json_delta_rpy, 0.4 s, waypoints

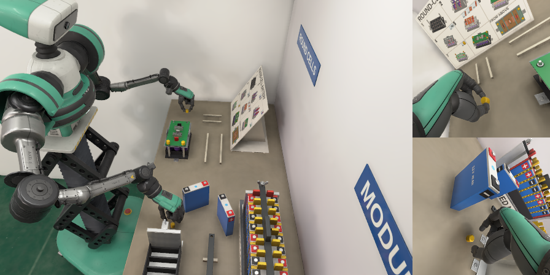R 445 -286 842, 0 -27 -96, 100 0 0, 21, tips 15 22 124, 15 72 125, 7 43 74, -10 40 66, -22 39 59. L 432 367 870, 0 1 -100, -98 -18 0, 4, tips 15 -32 124, 16 -59 125, 7 -44 66, -10 -41 58, -21 -40 53. Base. Camera 594 -916 1785, -4 76 -65, 100 6 1

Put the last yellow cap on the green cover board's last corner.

{"right": {"position": {"x": 0.0, "y": 0.1, "z": 0.0}, "thumb": {"thumb_x": -0.1, "thumb_y": -0.2, "thumb_z": 0.3}, "index": {"index_x": 0.0, "index_y": -0.4, "index_z": 0.0}, "middle": {"middle_x": -0.1, "middle_y": 0.3, "middle_z": -0.3}, "ring": {"ring_x": 0.0, "ring_y": 0.2, "ring_z": -0.1}, "little": {"little_x": 0.5, "little_y": 0.3, "little_z": 0.1}}, "left": {"position": {"x": 9.7, "y": -85.3, "z": 35.2}, "rotation": {"roll": -0.1, "pitch": 0.0, "yaw": 14.1}, "grip": 0.00, "thumb": {"thumb_x": 1.3, "thumb_y": -10.3, "thumb_z": -3.4}, "index": {"index_x": 1.2, "index_y": 10.4, "index_z": -3.3}, "middle": {"middle_x": 0.0, "middle_y": -1.0, "middle_z": -2.4}, "ring": {"ring_x": -1.0, "ring_y": -1.1, "ring_z": -1.2}, "little": {"little_x": 0.1, "little_y": -0.5, "little_z": -1.1}}}
